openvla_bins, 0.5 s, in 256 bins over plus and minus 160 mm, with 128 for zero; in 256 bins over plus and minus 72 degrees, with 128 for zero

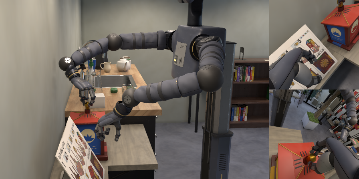R -233 68 1701, 5 98 19, 84 6 -54, 24, tips 15 27 125, 24 65 126, 6 66 125, -10 40 66, -21 40 59. L -105 201 1438, 2 93 36, 97 7 -25, 44, tips 15 -17 124, 23 -76 126, 6 -77 126, -10 -40 66, -22 -39 59. Base. Camera 735, 1 -97 -23

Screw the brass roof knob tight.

128 129 128 128 147 133 15 129 136 125 127 125 127 128 123 126 128 128 125 128 128 125 128 128 128 128 128 128 116 128 128 128 128 128 128 128 128 128 128 128 128 128 128 128 128 128 128
